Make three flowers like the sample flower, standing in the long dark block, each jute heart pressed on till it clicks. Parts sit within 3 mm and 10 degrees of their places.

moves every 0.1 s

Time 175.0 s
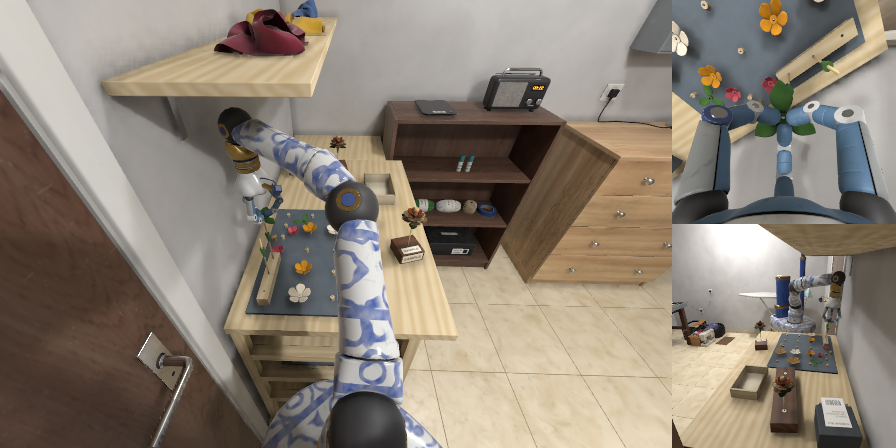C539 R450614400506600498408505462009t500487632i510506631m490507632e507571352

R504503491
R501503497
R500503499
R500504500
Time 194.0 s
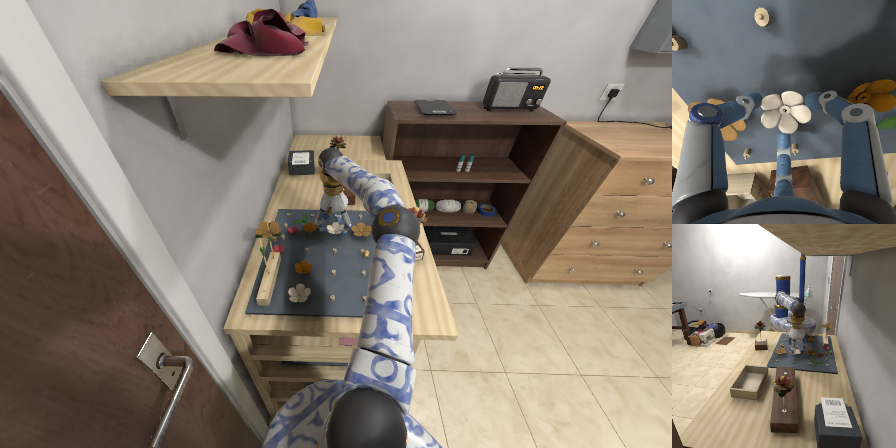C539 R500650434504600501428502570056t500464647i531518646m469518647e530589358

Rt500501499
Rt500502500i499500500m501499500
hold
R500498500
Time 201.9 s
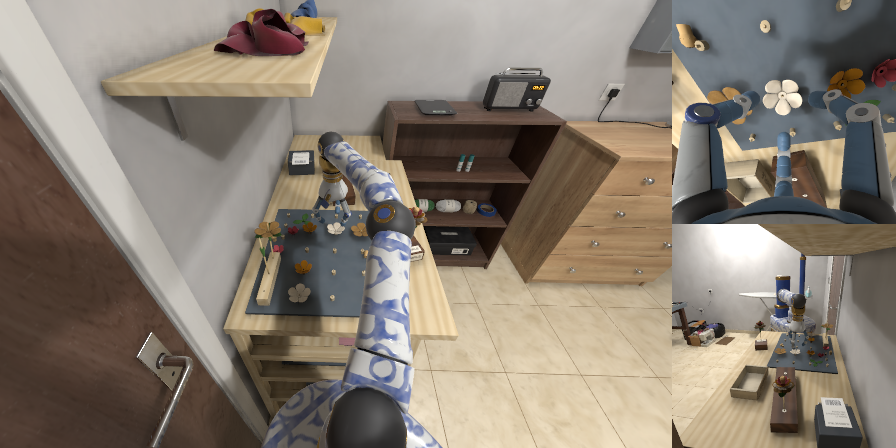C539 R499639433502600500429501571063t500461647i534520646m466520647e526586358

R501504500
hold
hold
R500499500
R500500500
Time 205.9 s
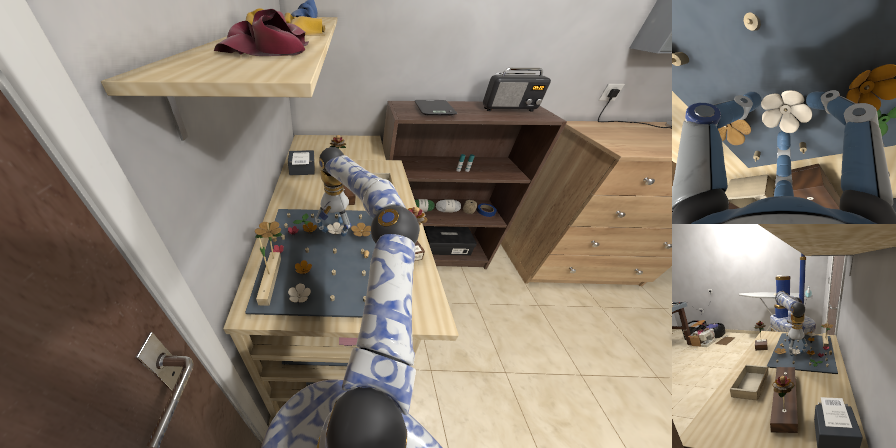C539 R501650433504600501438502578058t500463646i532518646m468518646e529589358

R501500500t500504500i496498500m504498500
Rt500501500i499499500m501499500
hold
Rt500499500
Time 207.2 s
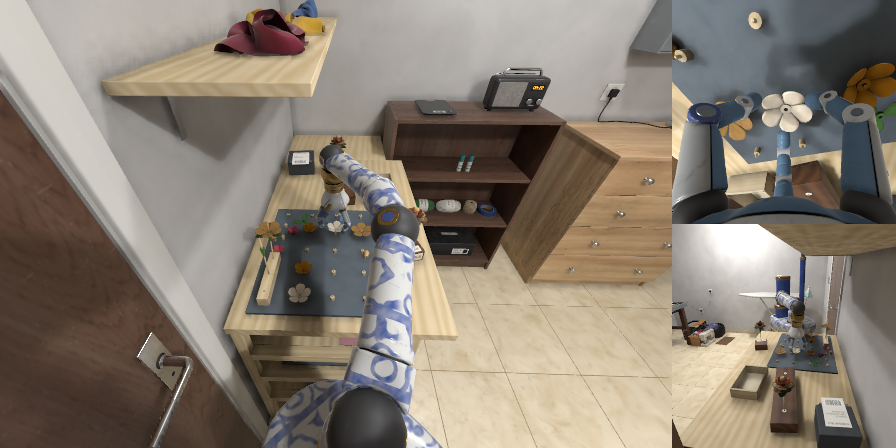C539 R500647433504600501437502578056t500464646i531518647m469517647e529588358

R484471491500498499500
R475465486500496500500
R467464481500494500500
R463465478500493500500
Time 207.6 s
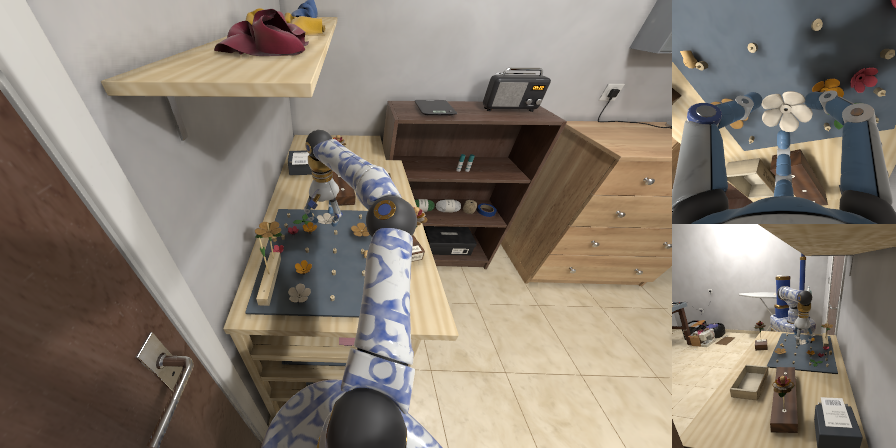C539 R492635429504600501434502575056t500464646i531518647m469517647e525581356

R461467477499493500500
R460469477499493500500
R460470477500493500500
R459471476500494500500
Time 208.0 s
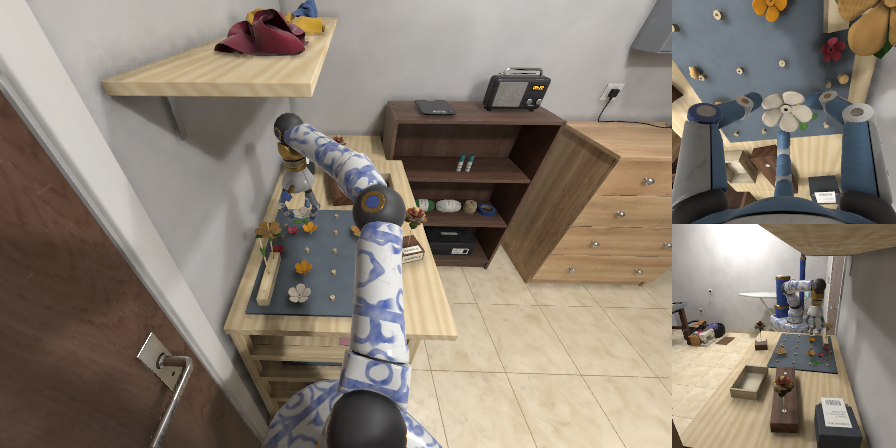C539 R475621419505600502426502568056t500464646i531518647m469517647e518573353

R459473477499494500500
R463477479499494500500
R469482482500495500500
R479488487500497501500
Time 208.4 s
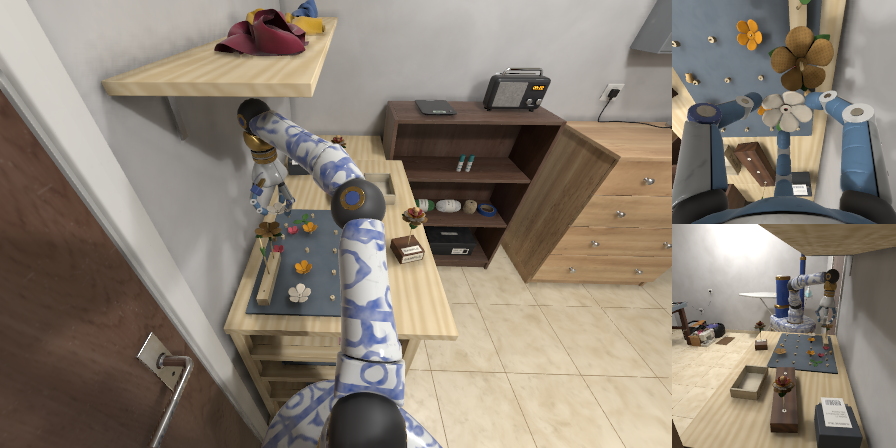C539 R457610408505600502420503560056t500464646i531518647m469517647e508569351

R487493493
R494498497
R497500498
hold
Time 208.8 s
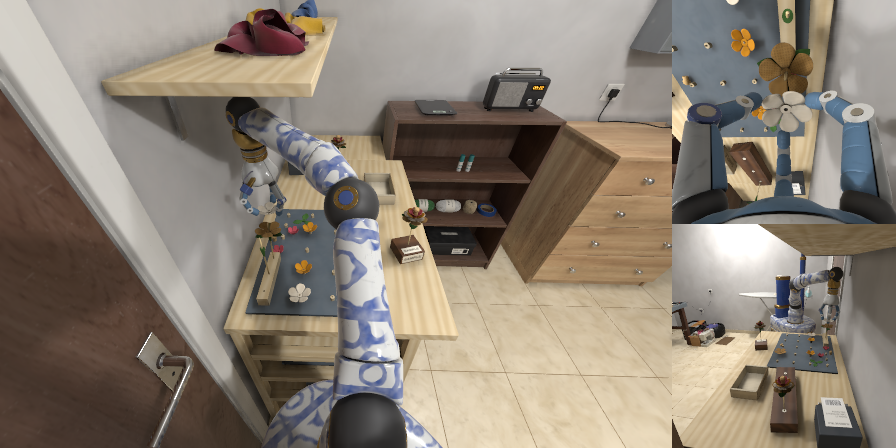C539 R453608406504600502420502559056t500464646i531518647m469517647e506569350

hold
hold
R500501494
R500501487501500500500
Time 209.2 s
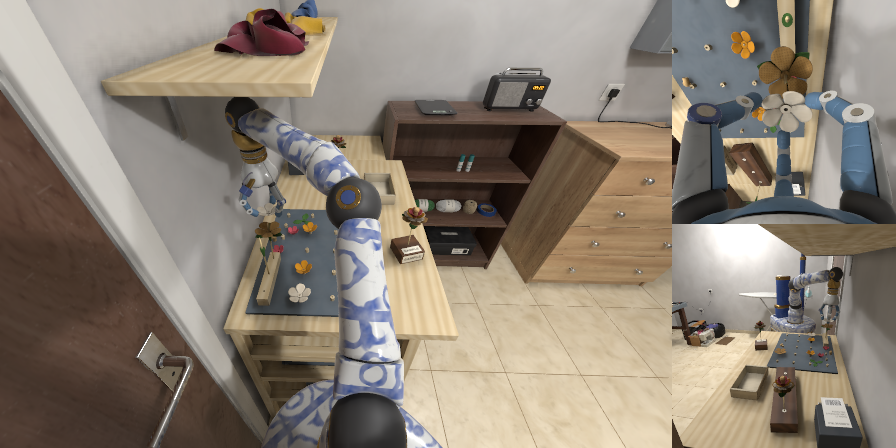C539 R453609404504600502420502559056t500464646i531518647m469517647e507568350

R500501485501499501500
R500502487501499501500
R500503490
R499503493
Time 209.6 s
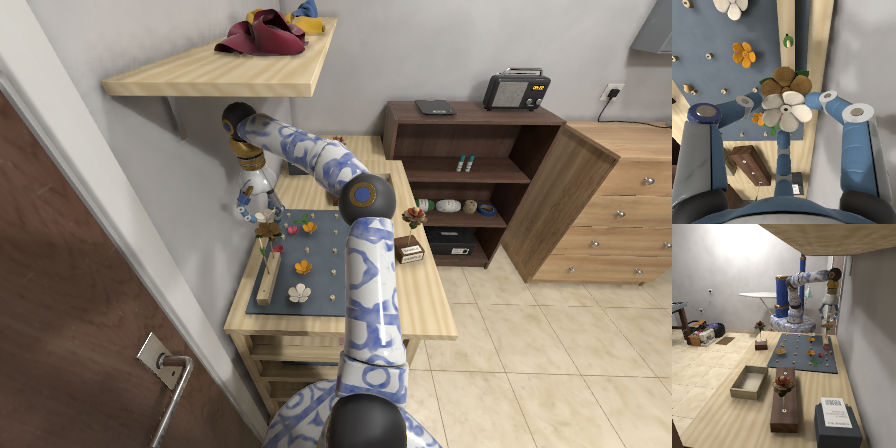C539 R453610400503600504419501559056t500464646i531518647m469517647e513565348

R500503496
R500504498
R500504500
R500504500
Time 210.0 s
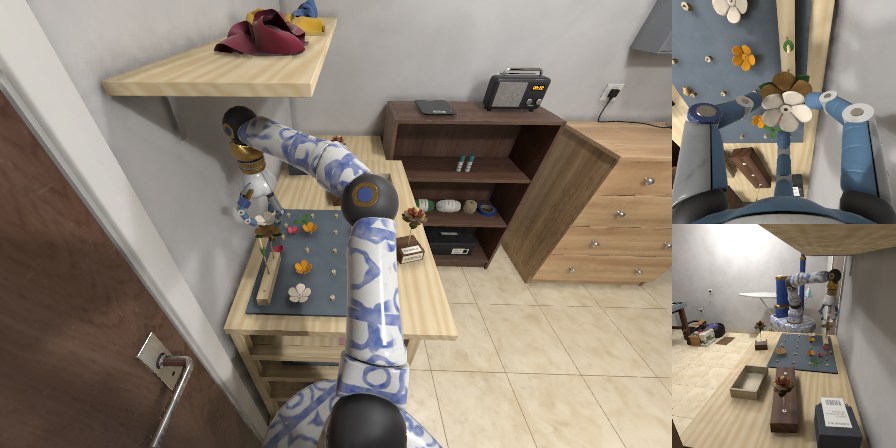C539 R453612399503600503419501559056t500464646i531518647m469517647e514565348

R500504500
R500503499
R500505499
R499507499
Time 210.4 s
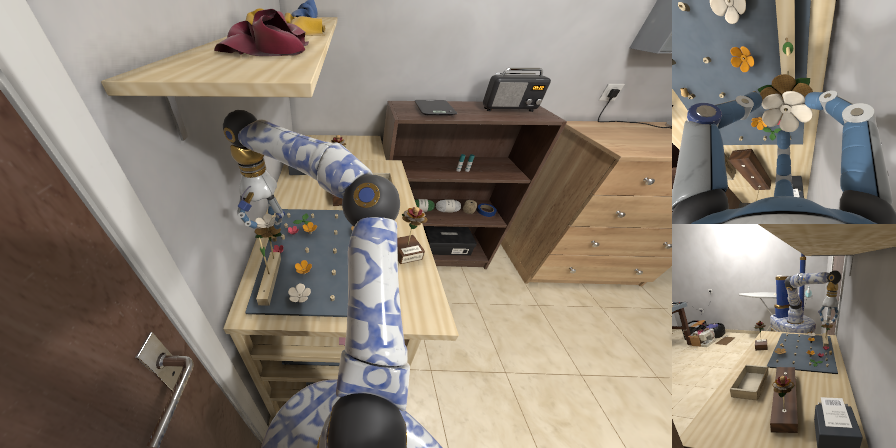C539 R453614398503600503419501559056t500464646i531518647m469517647e514566348

R499509499
R499509499
R500506499
hold
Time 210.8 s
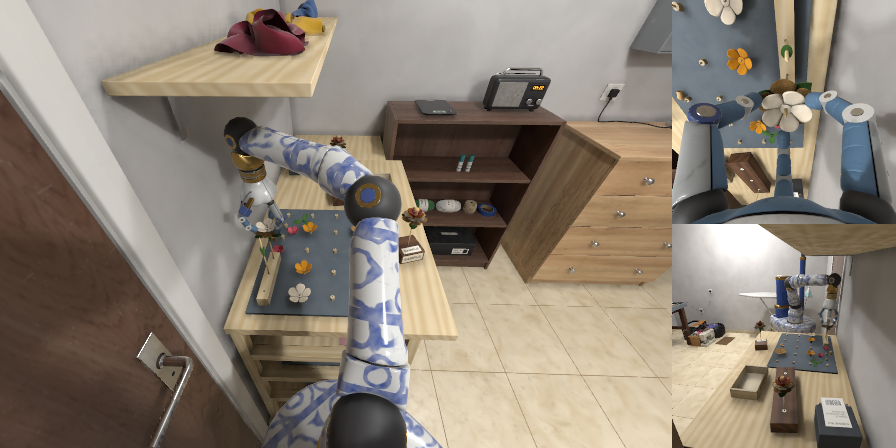C539 R453617398503600503419501559056t500464646i531518647m469517647e515566349

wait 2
R500499500
R500498500t500498500i501501500m499501500
R500497500t500497500i503502500m497502500
R500496500t500496500i504502500m496503500
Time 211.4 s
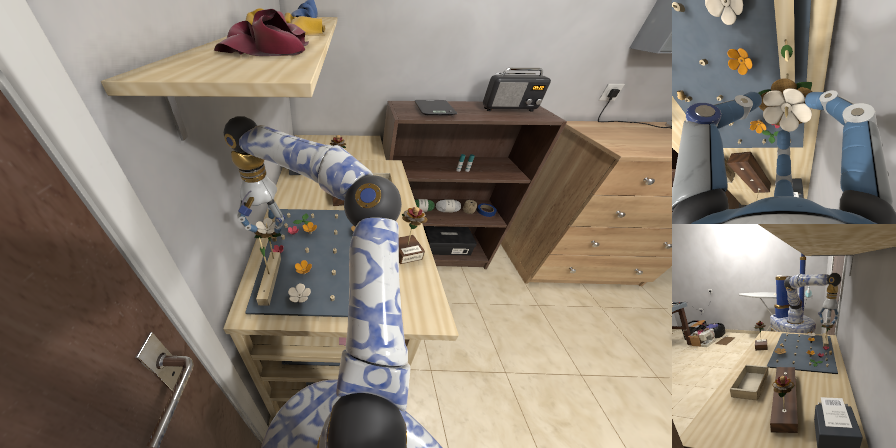C539 R453616398503600503419501559059t500462646i532518647m468518647e515566349

R500494500t500498500i503502500m497502500
R501491501
R505488507
R511488516500499500500
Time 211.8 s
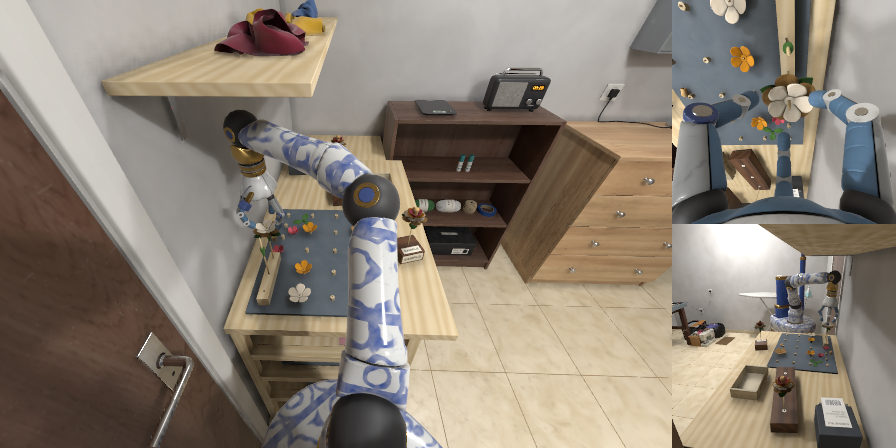C539 R453612399503600503419501559064t500460646i535520647m465520647e514566348

R520494528500496500500
R526502538500493501500
R529511542500491501500
R529517541500491500500
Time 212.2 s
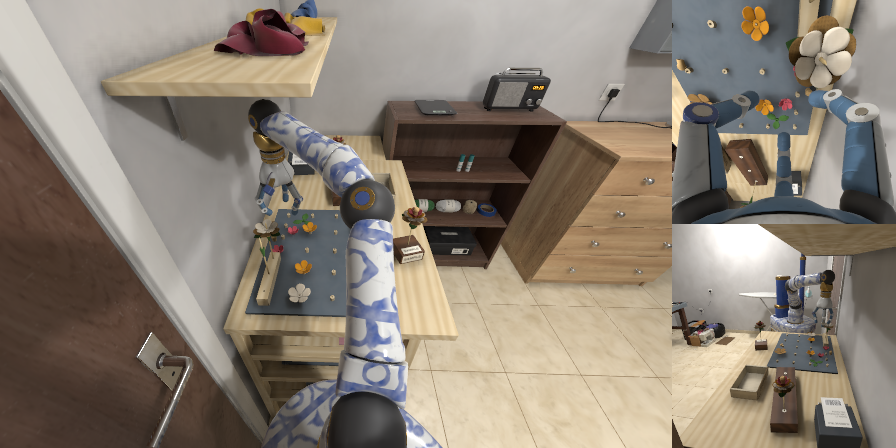C539 R464613414501600503414500551064t500460646i535520647m465520647e513571352

R527524538501492500500
R525531535501492501500
R521538529501491501500
R516542523501492500500
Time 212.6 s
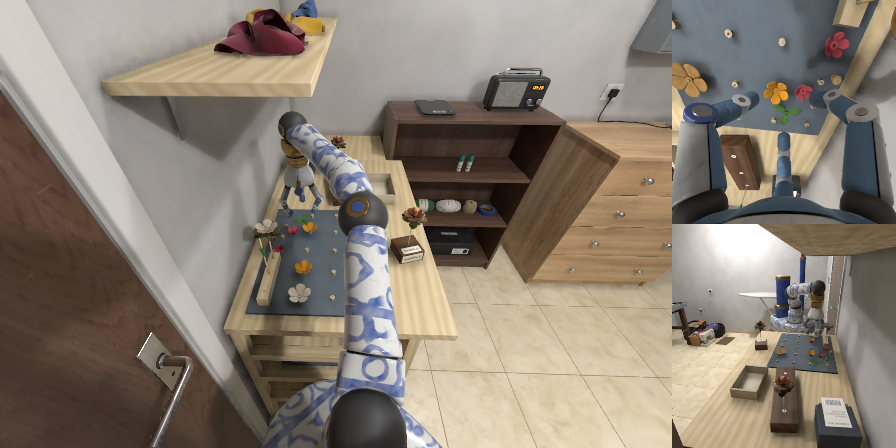C539 R474623427500600503409499541064t500460646i535520647m465520647e513582358

R510539515501494500500
R506531508501496500500
R503520502501497500500
R501510500
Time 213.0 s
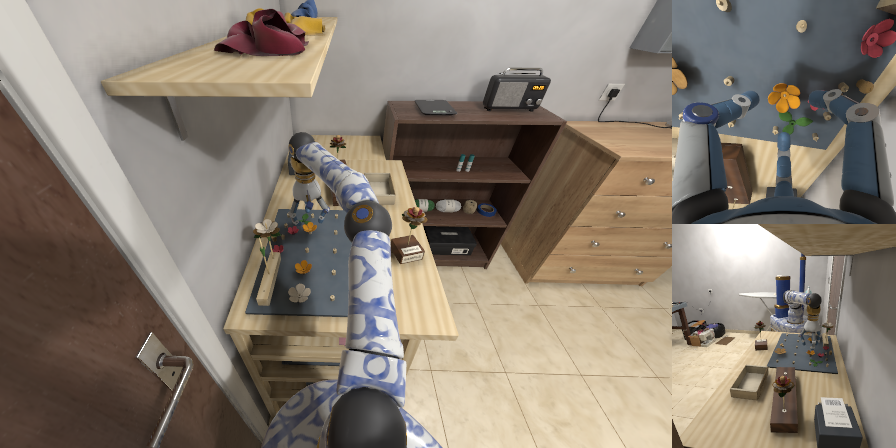C539 R478639433500600504406498533064t500460646i535520647m465520647e516588360

R500504500
hold
hold
hold
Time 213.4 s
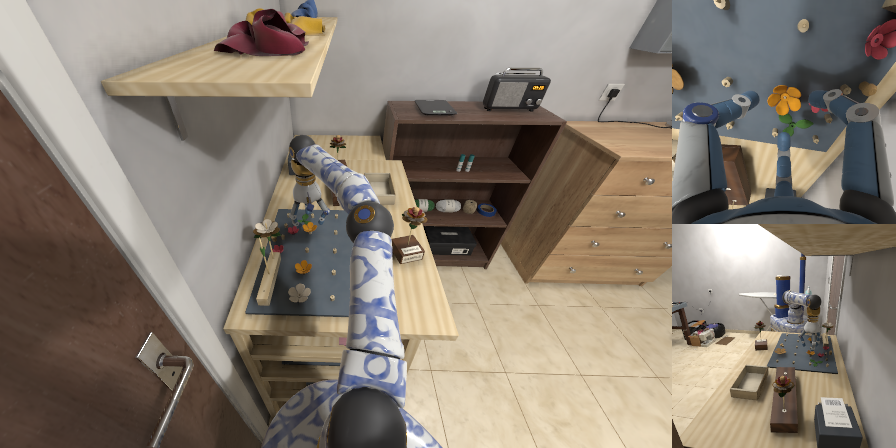C539 R478640433500600504406498533064t500460646i535520647m465520647e517588360

R498511502499501504500t500501500i498499500m502499500
R497522504498502506500t500507499i491495498m509495498
R498522503498502505500t500502500i498499500m502499500
R498515501t500508499i491495498m509495498
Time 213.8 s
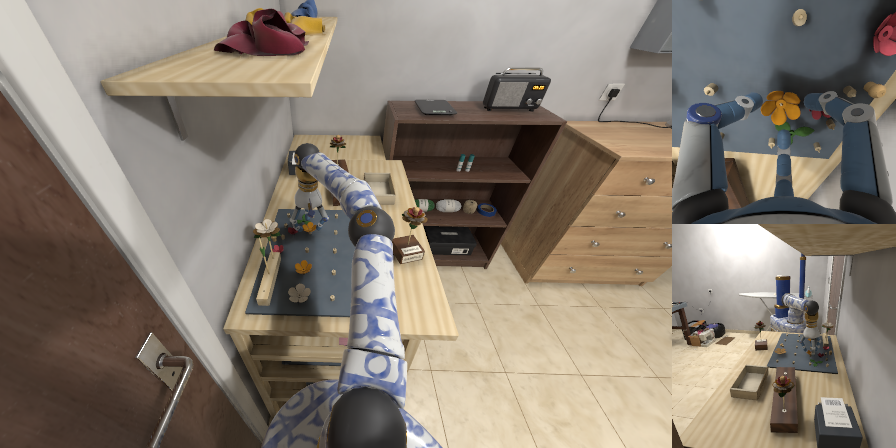C539 R477647434493600502407493535055t500464646i530517646m470517646e518592361

R499508500t500498501i503502501m497502501
R500504500
hold
R500500500
hold
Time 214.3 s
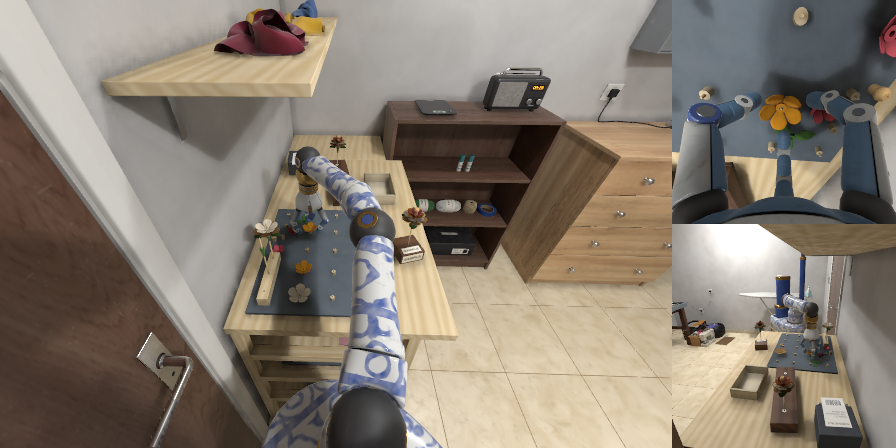C539 R477649434493600502407493535059t500463647i532519647m468519647e518593362

hold
Rt500503500i498498500m502498500
Rt500506500i496497500m504497500
hold
Rt500506500i496498500m504498500
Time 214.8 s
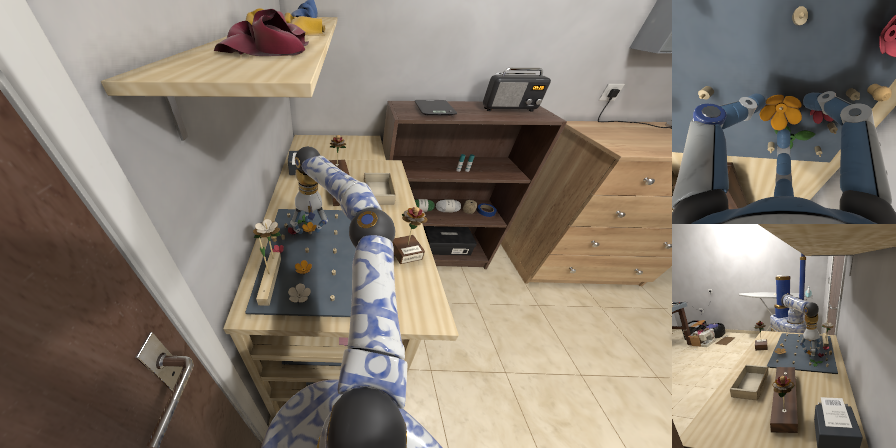C539 R477649434493600502407493535050t500468647i529516647m471516647e518593362

Rt500505500i496498500m504498500
Rt500501500i496498500m504498500
Rt500501500i499500500m501500500
Rt500501499
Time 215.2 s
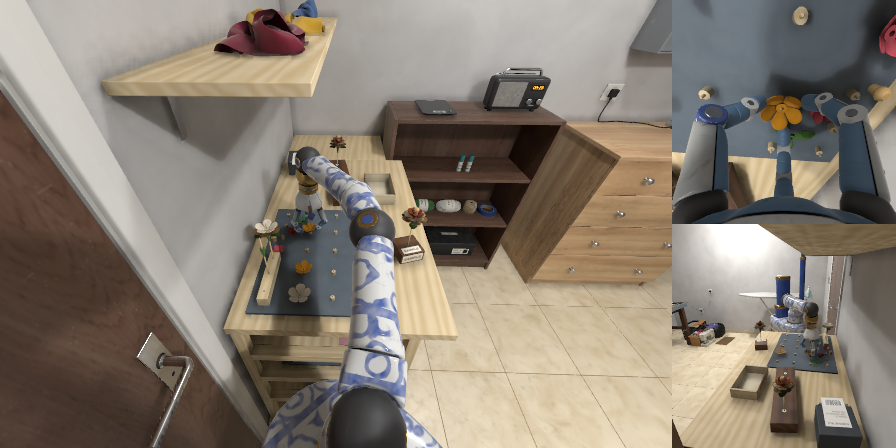C539 R477649434493600502407493535046t500469647i527516647m474515647e518593362

Ri501500500m499501500
hold
Ri500500499
R500499499
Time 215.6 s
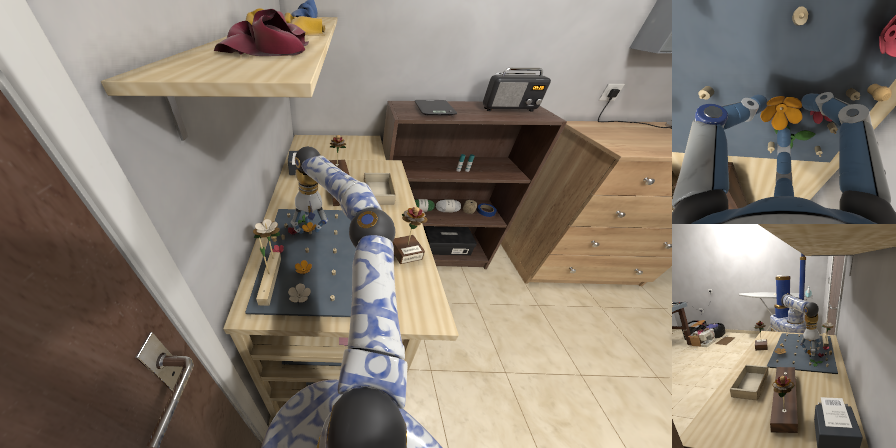C539 R477649434493600502407493535047t500470647i528516647m473516647e518593362

R500497499
R500494500
R500491500i499499500m501499499
R497482496500502500500t500501500
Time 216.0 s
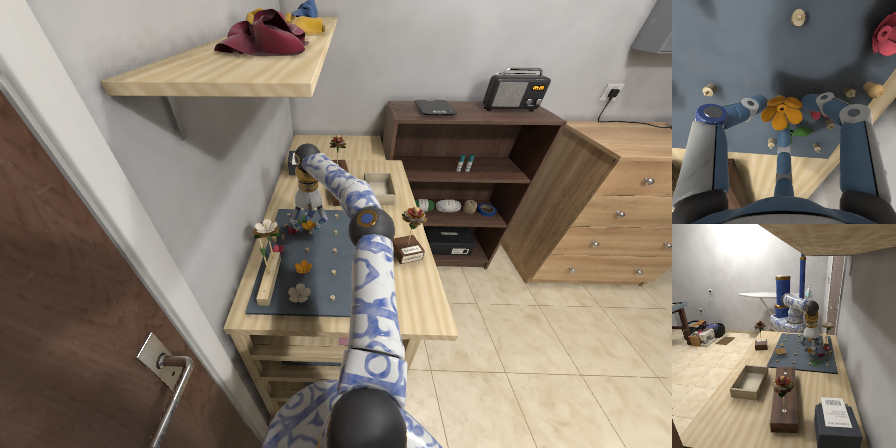C539 R476646434493600502407493535046t500470646i527516646m473516646e518592361

R494472491500505499500
R488463484500510499500
R482459477500514500500
R479458472500516500500
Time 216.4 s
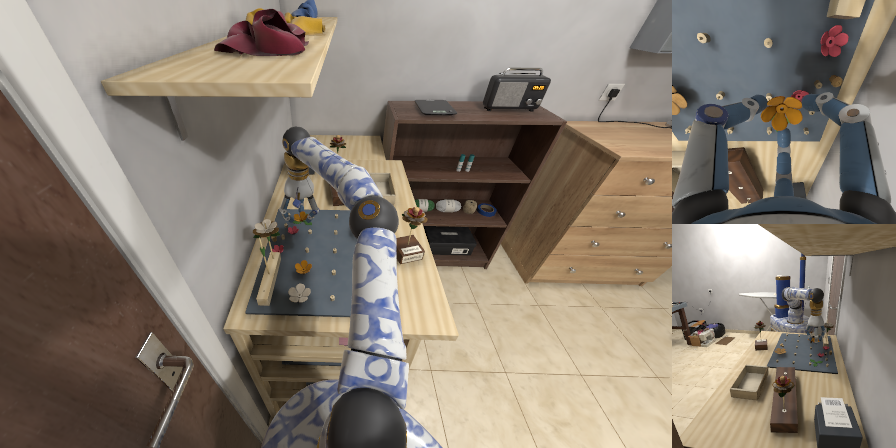C539 R470630426494600504414493550046t500470647i527516646m473515646e518583358

R477459470500516500500
R476460469500515500500
R476463468500515500500
R478468471500514500500
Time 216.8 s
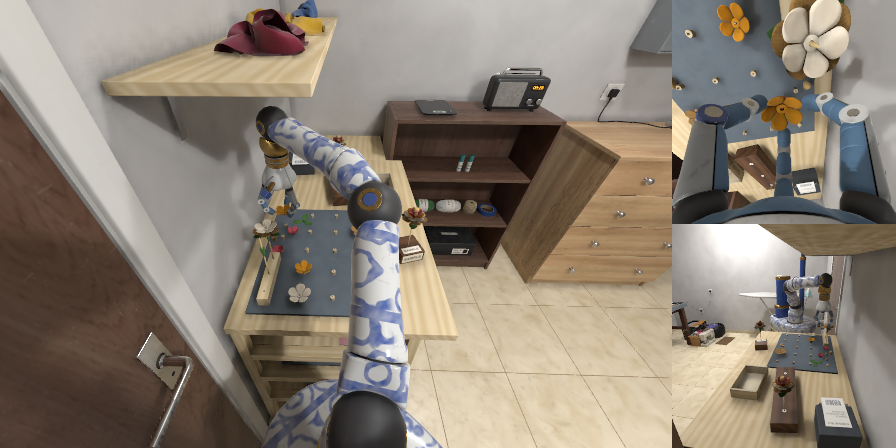C539 R460614413495600506427493568046t500470647i527516646m473515646e517571352

R481474475499512500500
R486483483499507500500
R491491490
R496497495
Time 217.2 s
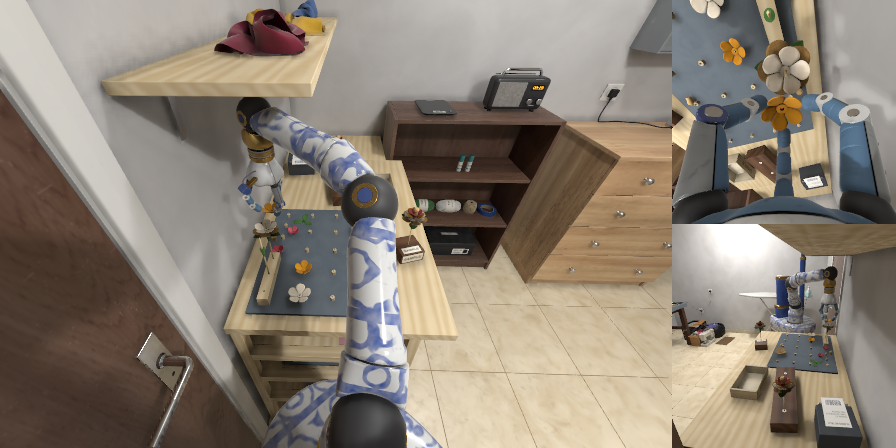C539 R455607406496600505434493574046t500470647i527516646m473515646e514566349

R499499497500500501500
R500500499
hold
hold
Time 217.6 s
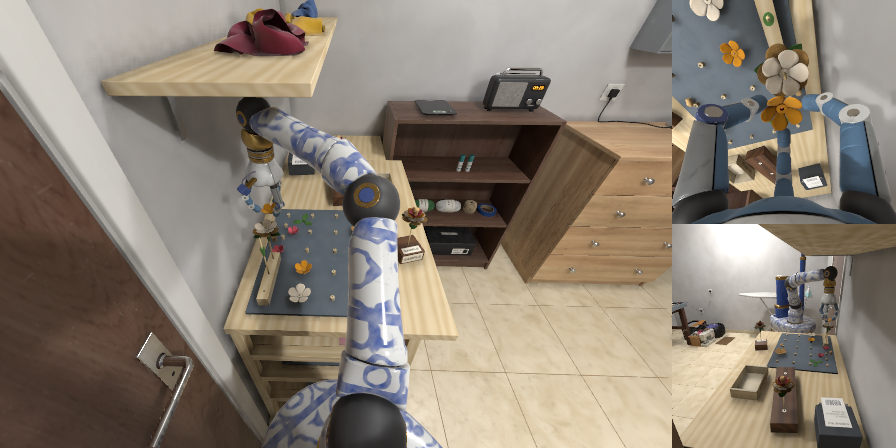C539 R454607405495600505434493575046t500470647i527516646m473515646e514566348

R497501494500500501500
R494501488500500502500
R493502486500500503500
R493503488500501503500
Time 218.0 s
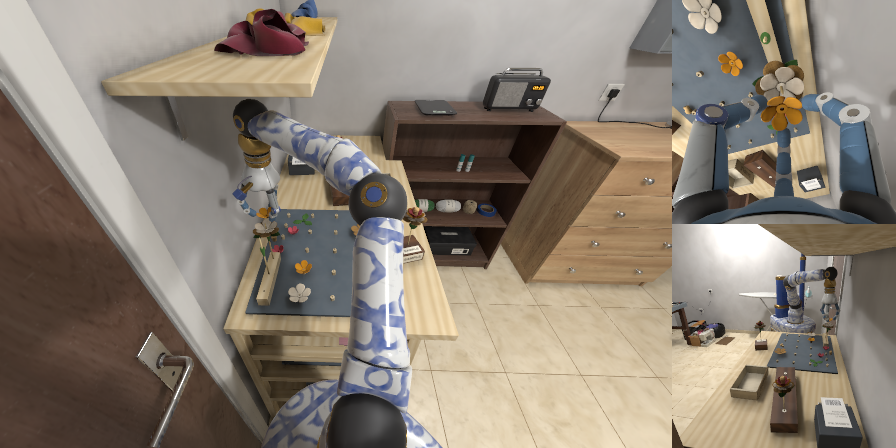C539 R452608401492600506434491575046t500470647i527516646m473515646e517565347

R496503492
R497503494500500501500
R498504496
R499504498
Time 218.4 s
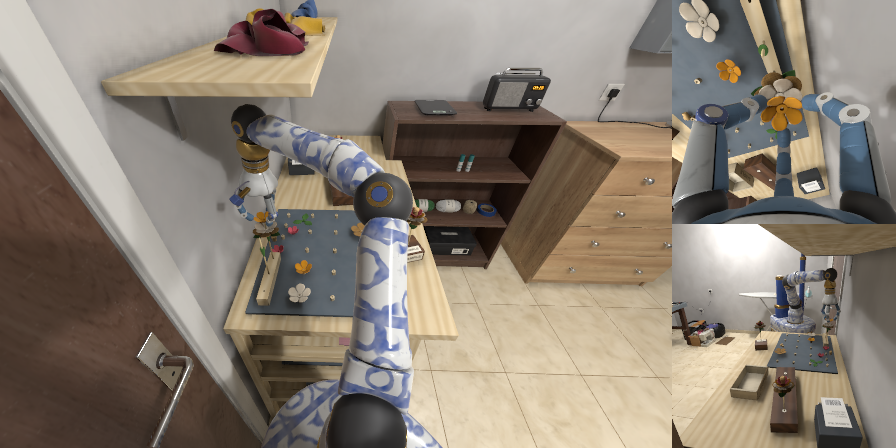C539 R450610399491599506435490575046t500470647i527516646m473515646e519564346

R500504500
R500505500
R500505500
R500505499
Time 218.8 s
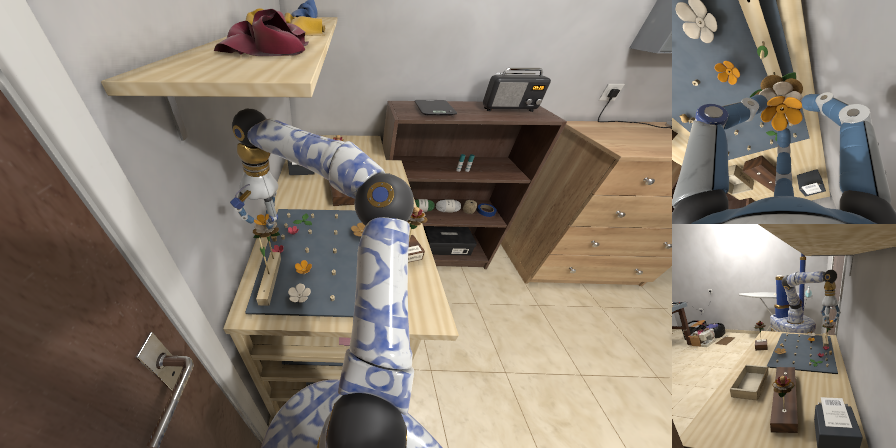C539 R450612399491599506435490575046t500470647i527516646m473515646e519564347

R501507498
R501508498
hold
R501501500
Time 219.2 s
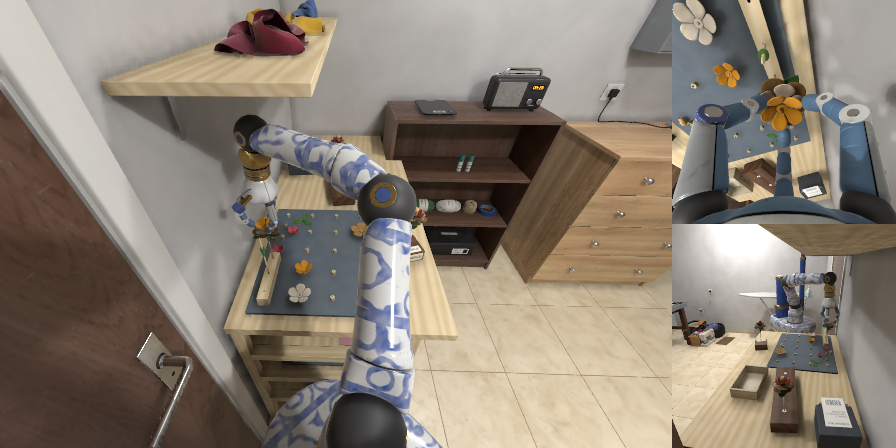C539 R451615398491599506435490575046t500470647i527516646m473515646e521565347

hold
R500500500
hold
hold
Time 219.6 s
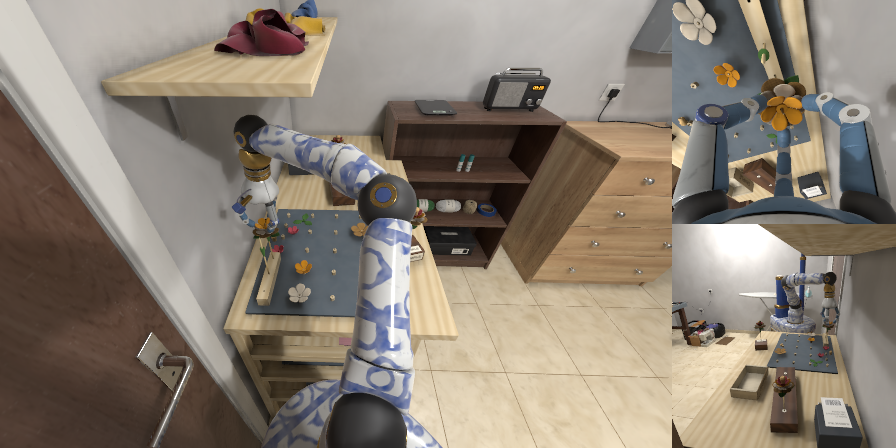C539 R451615398491599506435490575046t500470647i527516646m473515646e521565347

R500499500
R500498500t500499500i501500500m499500500
R500497500t500498500i501501500m499501500
R500496500t500497500i502501500m498501500
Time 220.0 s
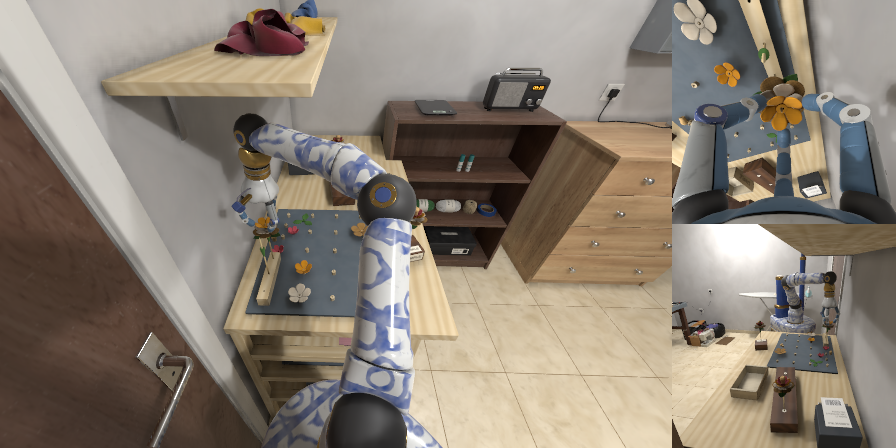C539 R451614398491599506435490575047t500469647i528516646m472516646e520565347

R500494500t500497500i503502500m498502500
R500491501t500497500i502501500m498501500
R502490508
R505491518500501500500
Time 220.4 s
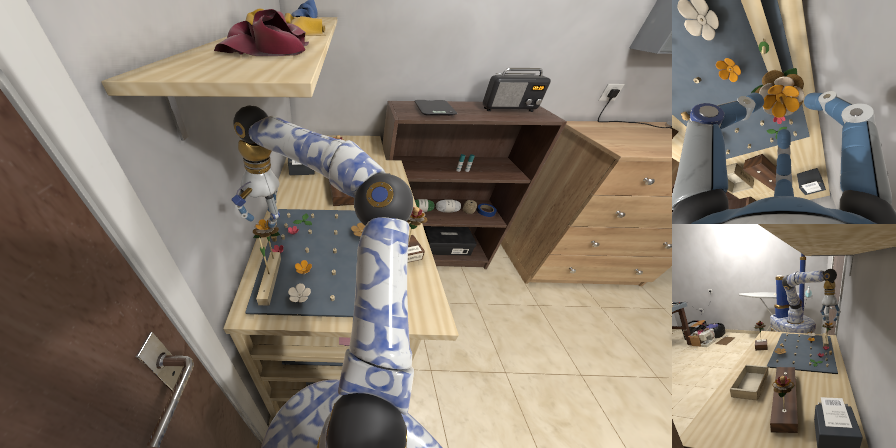C539 R451610401491599506435490575053t500465647i530517646m470517646e519564347

R509499531500502499500
R512508541501504498500
R512518545501504498500
R512524543501504498500
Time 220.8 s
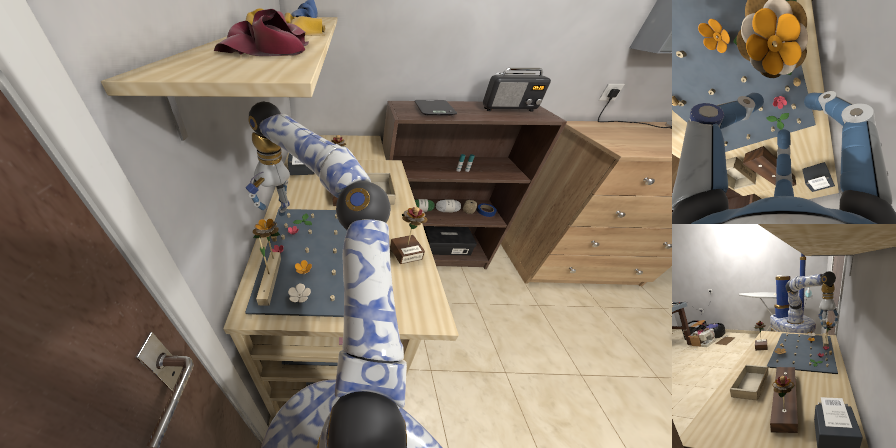C539 R456613415493600506438491578054t500465647i530517646m470517646e512571352

R511531539501505498500
R510536535502505498500
R508541530502504498500
R506543523502504498500
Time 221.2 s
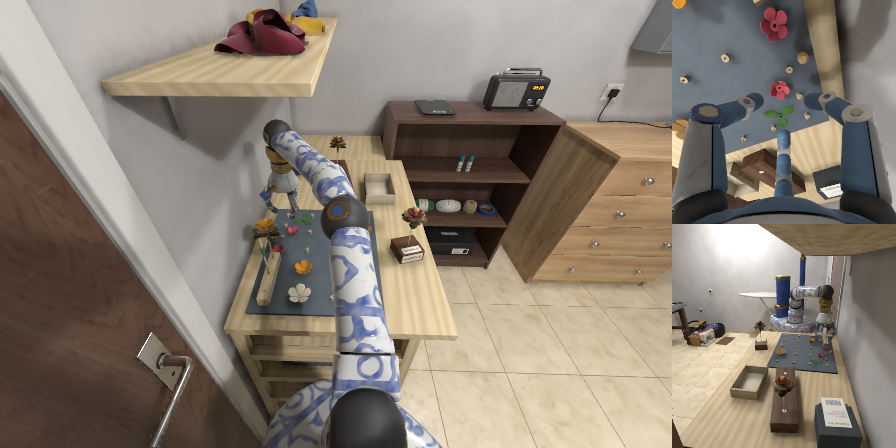C539 R461630432496600507444492582054t500465647i530517646m470517646e504583358

R504539515501503498500
R502532507501502499500
R501521503
R501511501501501500500
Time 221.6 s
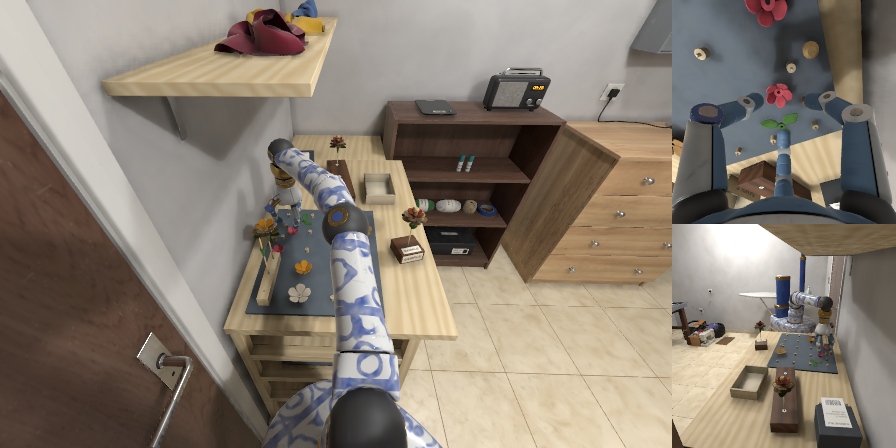C539 R462642435497600508446492584054t500465647i530517646m470517646e504589361

hold
hold
hold
hold
R502512498499500494500t500503500i498499500m502499500
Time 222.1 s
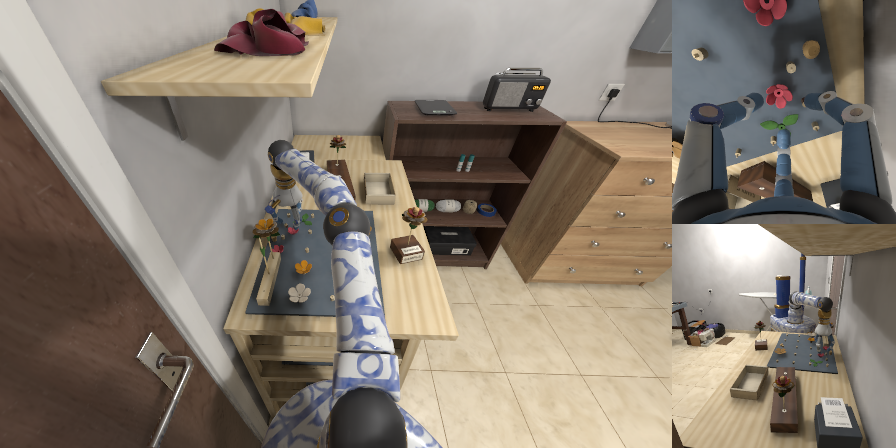C539 R462643435497600508446492584054t500465647i530517646m470517646e505590361

R503523496499499490500t500503499i497498499m503498499
R501523497499499493500t500512496i486492495m514492495
R501515499500500497500t500501500i499500500m500500501
R501509500t500508499i491495498m509495498
